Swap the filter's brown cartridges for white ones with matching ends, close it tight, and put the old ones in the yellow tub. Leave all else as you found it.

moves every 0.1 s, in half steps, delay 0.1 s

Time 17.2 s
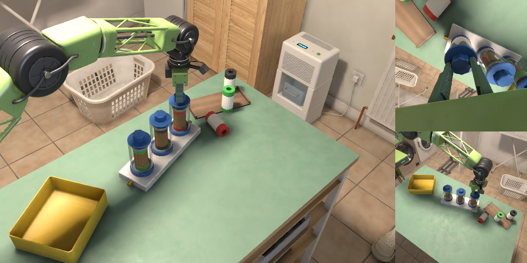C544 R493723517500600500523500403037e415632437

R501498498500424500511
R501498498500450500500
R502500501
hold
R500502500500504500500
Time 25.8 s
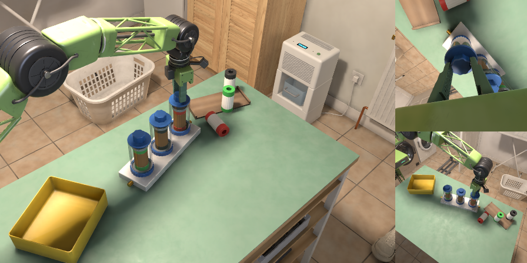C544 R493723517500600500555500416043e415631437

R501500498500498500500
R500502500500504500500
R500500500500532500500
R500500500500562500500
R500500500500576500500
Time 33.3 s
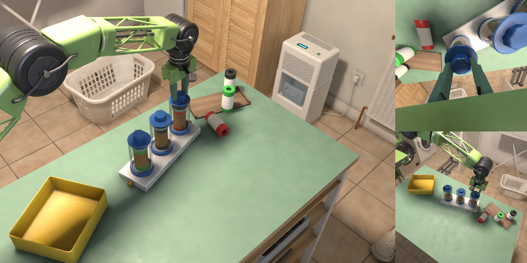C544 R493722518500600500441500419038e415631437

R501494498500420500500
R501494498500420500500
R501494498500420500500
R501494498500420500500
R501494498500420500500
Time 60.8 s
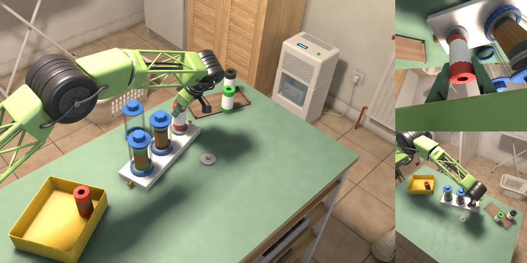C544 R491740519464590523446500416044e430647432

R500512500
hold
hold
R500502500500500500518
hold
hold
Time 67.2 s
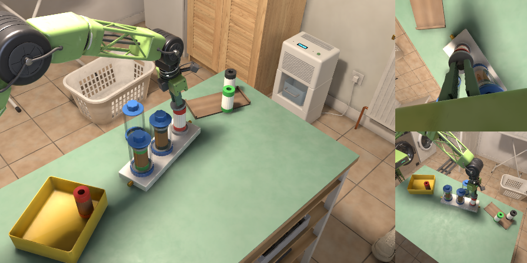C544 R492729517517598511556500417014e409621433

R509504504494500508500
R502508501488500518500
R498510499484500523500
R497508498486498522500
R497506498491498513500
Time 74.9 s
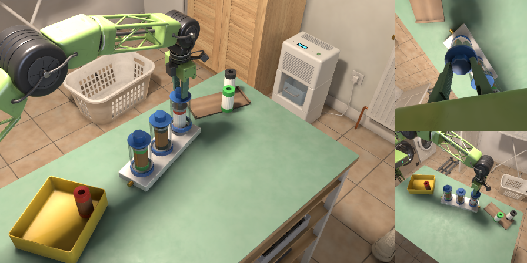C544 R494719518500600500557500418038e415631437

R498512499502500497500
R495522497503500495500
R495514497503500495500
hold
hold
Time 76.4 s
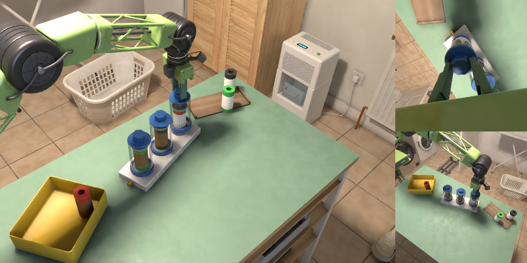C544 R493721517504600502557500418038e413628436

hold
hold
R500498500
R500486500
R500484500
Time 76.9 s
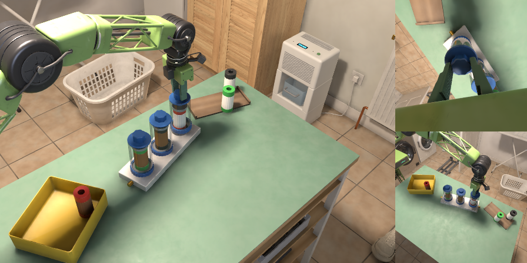C544 R493719517504600502557499418037e413627435

R500488500
hold
hold
R501512498
R503524499501500498500
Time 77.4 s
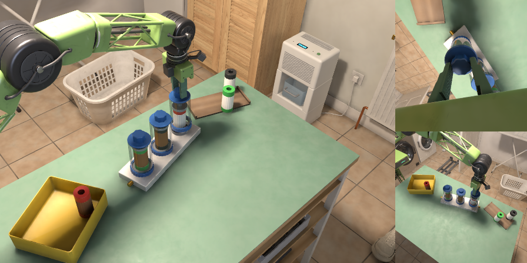C544 R493720517505600502557499418037e413627435

R504520501
hold
hold
hold
R500496500
R500486500
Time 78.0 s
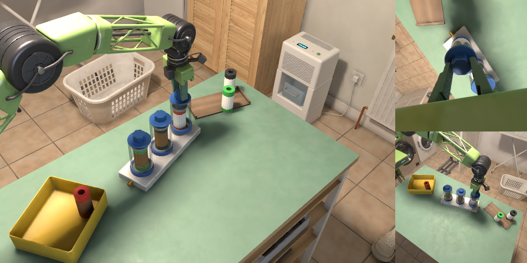C544 R494721517505600503557499418037e413628435

R498484499
hold
hold
hold
R500510500501500498500
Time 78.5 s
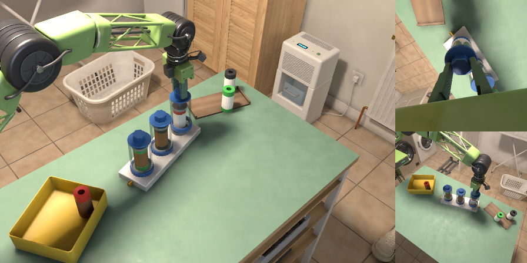C544 R493719517505600503557499418037e413627435

R498522499502500497500
R498516499
R498510499
R500510500
hold
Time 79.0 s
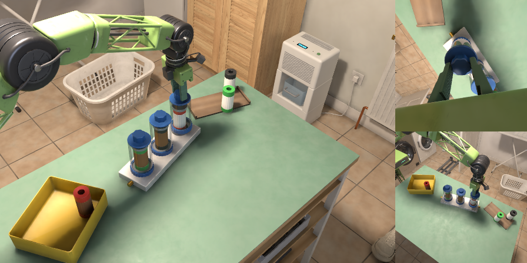C544 R493721517507600504557499418037e412626435

R498508499
R500496500
R500486500
R500484500
hold
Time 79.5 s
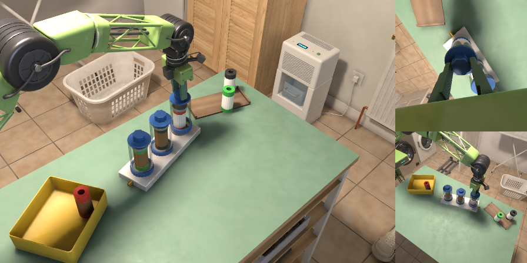C544 R493719517507600503557499418037e412626435

hold
hold
R500512500
R501522503
R501518503
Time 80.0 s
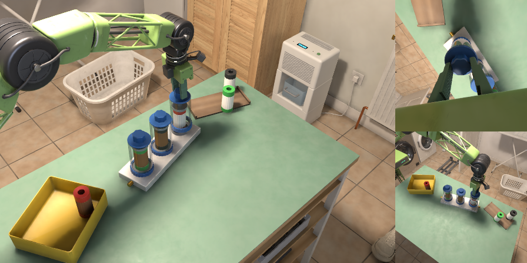C544 R493721517507600504557499418037e412626435

hold
hold
hold
R500496500
R499486502
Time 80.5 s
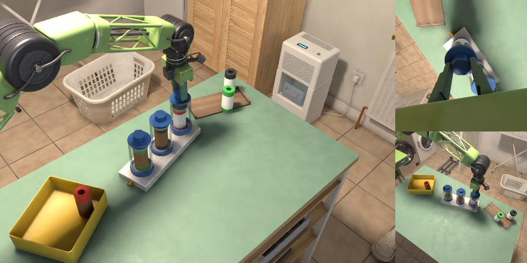C544 R494721517507600503557499418037e412626435

R498484499
R498490499501500498500
hold
R500498500
R502500501
R503512499
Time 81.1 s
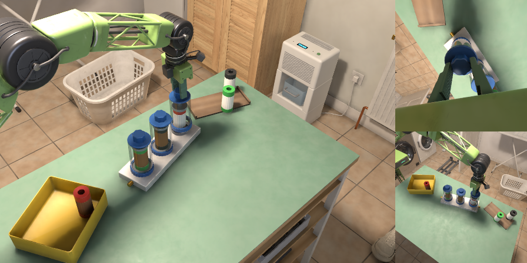C544 R493719517507600504557499418037e412625435

R502522497
R502516497
R501510498
hold
hold
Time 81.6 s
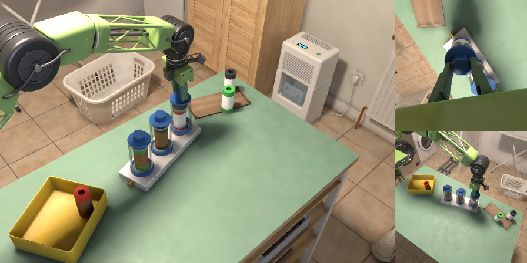C544 R494721517507600504557500418037e412626435

R500496500
R500486500
R500484500
hold
R500498500
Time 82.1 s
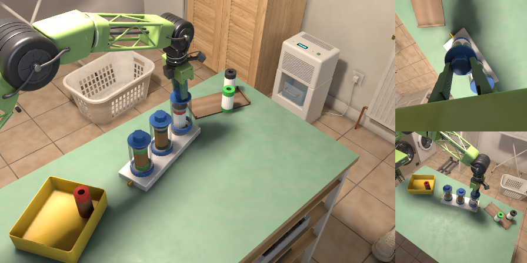C544 R494719517507600504557499418037e412625434

hold
hold
hold
R497512501499500502500
R494524501498500506500
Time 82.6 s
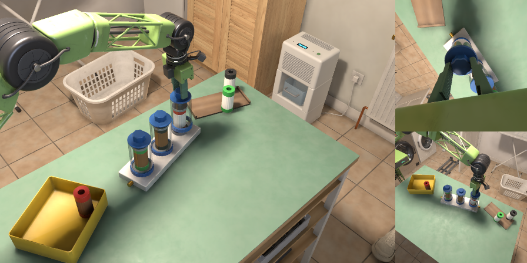C544 R494719517507600504557499418037e412626435

R496520502
hold
hold
hold
R500500500500500500512
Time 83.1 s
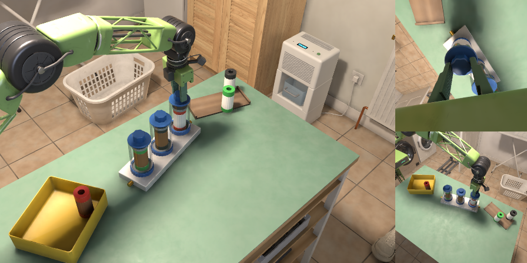C544 R493722517504600503557500418037e413628435

hold
hold
hold
hold
R500498500497500505500
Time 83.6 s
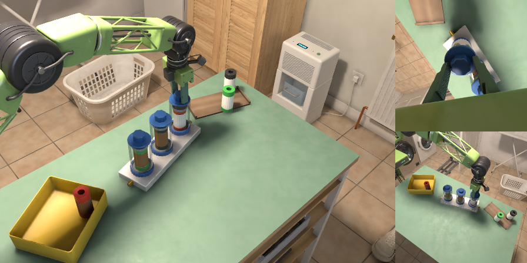C544 R493722517504600503557500418050e413628435

R498498499493500510480
R500500500
hold
R498498499
hold
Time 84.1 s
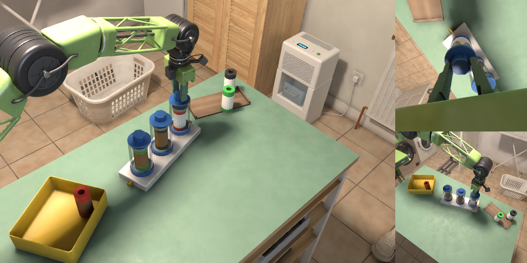C544 R493722517500600500557500418038e415631437

hold
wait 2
R501500498499534502500
R501500498499568502500
R501500498500578500500
R498500499500578500500
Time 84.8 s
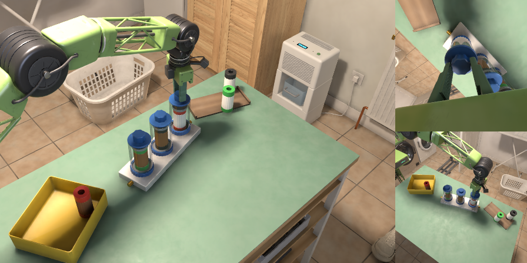C544 R493722517500600500527500404037e415631437

R500500500500580500500
R501500498500580500500
R501500498500578500500
R501500498500578500500
R499500497500580500500
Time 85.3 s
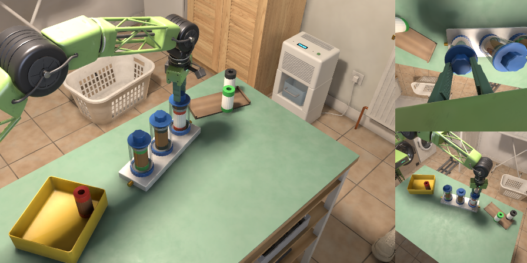C544 R493722517500600500454500411037e415631437

R499500497499580502500
R499500497499578502500
R499500497499578502500
R499500497499578502500
R499500497499578502500
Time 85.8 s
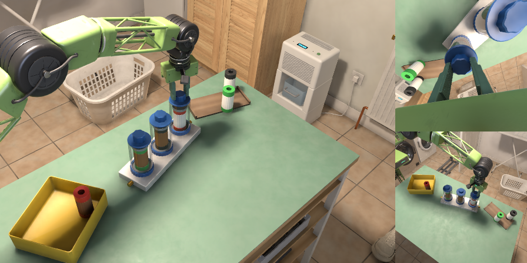C544 R493722517500600500403500474037e415631437

R499500497499580502500
R499500497499580502500
R499500497499578502500
R499500497499578502500
R499500497500578500500
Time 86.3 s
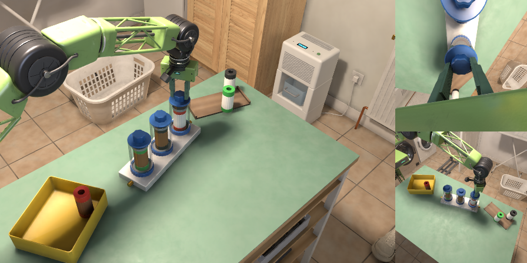C544 R493722517500600500409500541037e415631437

R499500497500578500500
R499500497500580500500
R499500497500580500500
R499500497500578500500
R499500497500578500500
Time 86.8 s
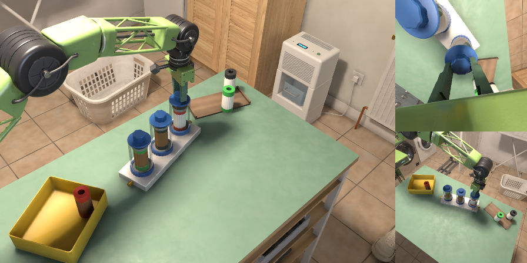C544 R493722517500600500469500595037e415631437

R498500499500578500500
R498500499500578500500
R499500497500580500500
R499500497500580500500
R498500499500578500500
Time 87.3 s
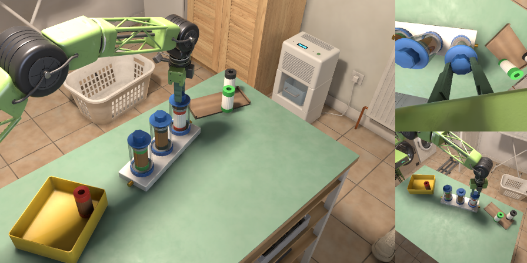C544 R493722517500600500536500593037e415632437

R498500499500578500500
R498500499500578500500
R501500498500578500500
R501500498500580500500
R498500499500580500500
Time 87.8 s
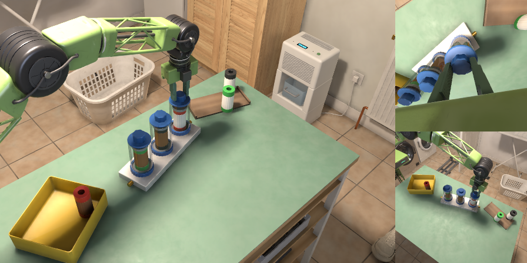C544 R493723517500600500590500544037e415632437

R498500499500578500500
R500500500500578500500
R500500500500578500500
R500500500500578500500
R500500500500572500511
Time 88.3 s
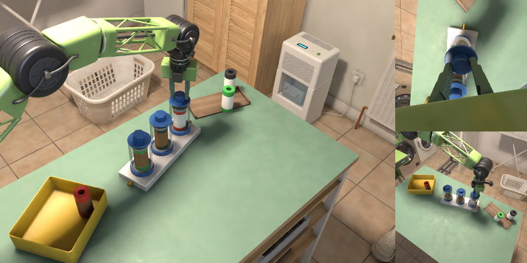C544 R493723517500600500593500463037e415632437

R501500498500544500500
hold
R500500500500502500500
R499500502500494500500
R499500502500466500500
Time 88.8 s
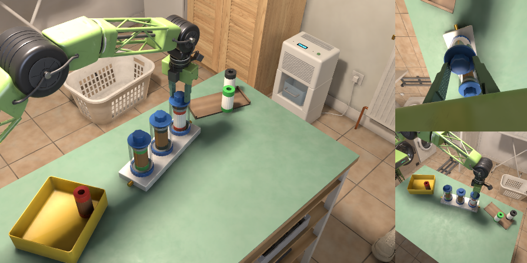C544 R493723517500600500584500446049e415632437

R500500500500436500500
R500500500500422500500
R500500500500420500500
R500500500500420500500
R500500500500420500500
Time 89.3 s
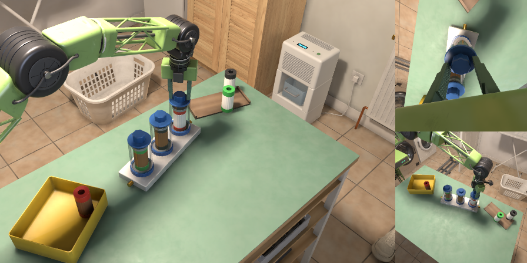C544 R493723517500600500600500506049e415632437

R500500500500420500500
R500500500500420500500
R500500500500420500500
R500500500500422500500
R500500500500422500500
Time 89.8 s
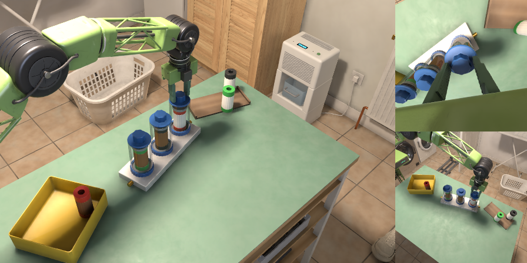C544 R493723517500600500567500574049e415632437

R500500500500420500500
R500500500500420500500
R500500500500420500500
R500500500500420500500
R500500500500420500500
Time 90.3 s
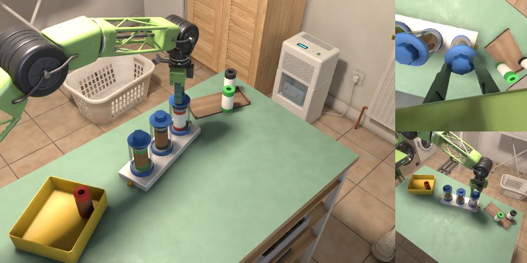C544 R493723517500600500496500600049e415631437

R500500500499420502500
R498500499499422502500
R500502500500422500500
R500500500500420500500
R500500500500420500500
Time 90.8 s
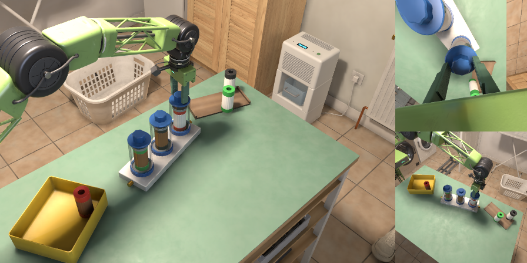C544 R493723517500600500428500569049e415632437

R500500500500420500500
R500498500500420500500
R500500500500420500500
R500500500500422500500
R500500500500422500500
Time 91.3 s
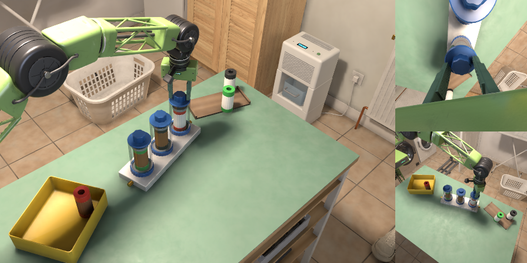C544 R493723517500600500400500492049e415632437

R500502500500420500500
R500500500500420500500
R500498500500420500500
R500500500500426500500
R500502500500454500500
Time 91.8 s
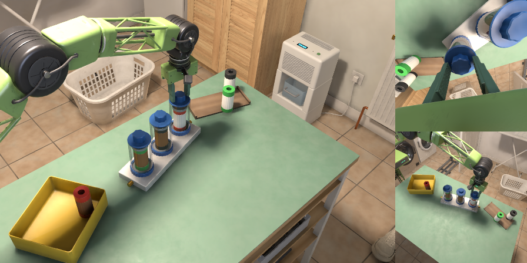C544 R493723517500600500428500430049e415631437

R500500500
hold
R500500500500502500481
hold
hold
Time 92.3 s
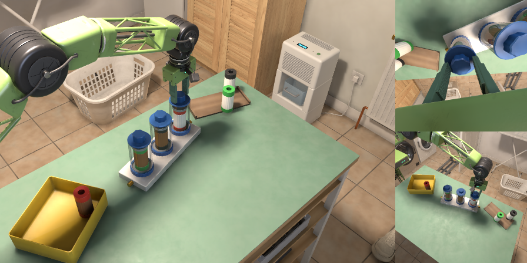C544 R493723517500600500438500422041e415632437

hold
hold
hold
R498500499500534500500
R498500499500568500500
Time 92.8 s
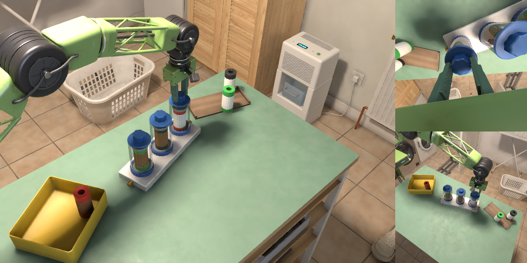C544 R493723517500600500430500429038e415632437

R498500499500580500500
R500500500500580500500
R500500500500580500500
R498500499500580500500
R498500499500580500500
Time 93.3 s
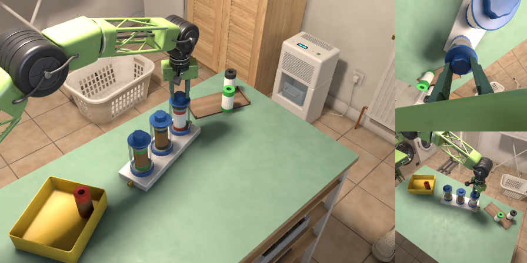C544 R493723517500600500400500505038e415632437

R500500500500580500500
R500500500500580500500
R500500500500580500500
R500500500500580500500
R500500500500580500500
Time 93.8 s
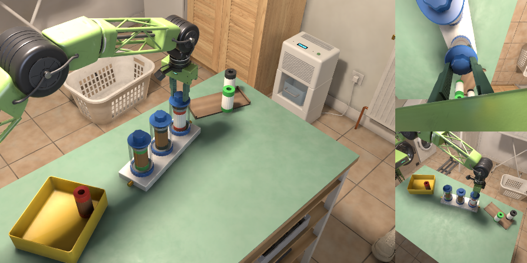C544 R493723517500600500432500573038e415632437

R500500500500580500500
R501500498500580500500
R501500498500580500500
R500500500500580500500
R500500500500578500500
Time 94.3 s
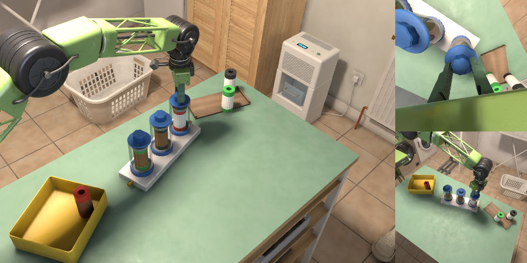C544 R493723517500600500495500600038e415632437

R500500500500578500500
R501500498500580500500
R501500498500580500500
R500500500500580500500
R498500499500580500500
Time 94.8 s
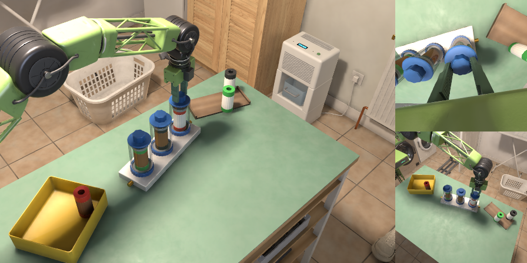C544 R493723517500600500565500576038e415632437

R499500497500580500500
R501500498500580500500
R501500498500580500500
R499500497500580500500
R498500499500578500500
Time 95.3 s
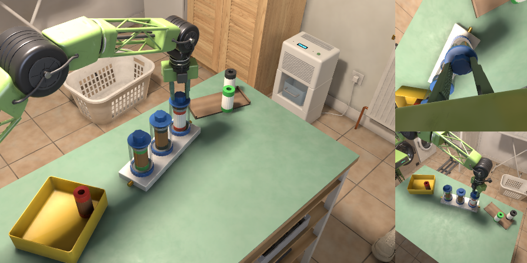C544 R493723517500600500600500508038e415632437

R498500499500578500500
R499500497500580500500
R499500497499574502510
R499500497499546502500
R498500499500516500500
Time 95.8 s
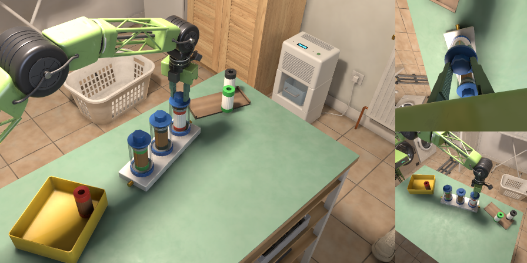C544 R493723517500600500584500446048e415632437

hold
R500498500500494500500
R502500501500464500500
R500500500500434500500
R500500500500422500500
